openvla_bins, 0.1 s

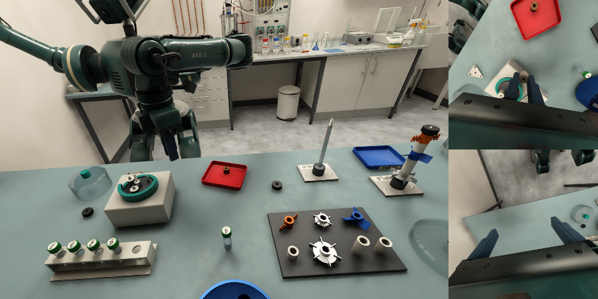R -721 -183 556, 7 82 57, 100 -7 -1, 110. L -125 7 474, 7 81 58, 55 45 -70, 18. Base. Camera 1203, -7 -82 -57

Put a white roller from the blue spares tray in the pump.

128 128 128 128 128 128 255 128 128 128 128 128 128 29 131 118 128
